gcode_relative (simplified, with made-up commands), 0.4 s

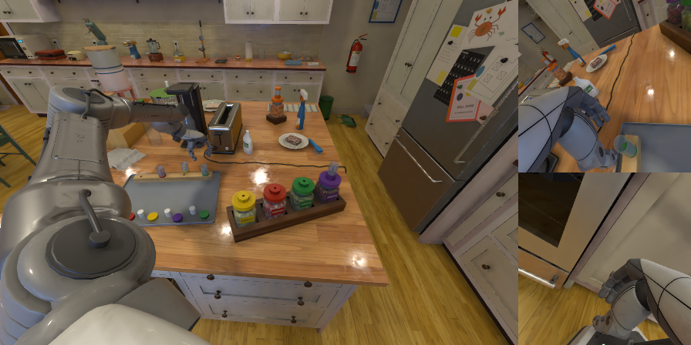R -20 -318 472, 0 0 -100, -93 -37 0, 30, tips 15 28 134, 25 74 135, 6 74 135, -11 74 131. L 596 710 1057, 0 0 -100, -96 26 0, 47, tips 13 -19 134, 25 -82 135, 7 -82 135, -11 -43 71. Base. Head 35 40. Camera 123 51 1602, 63 44 -65, 57 -82 0

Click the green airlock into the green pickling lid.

T1 G91 G1 X0.0 Y0.0 Z0.0 A0.0 B0.0 C0.0 S29.7
T2 G91 G1 X-0.5 Y0.1 Z-47.6 A0.0 B0.1 C0.5 S47.1
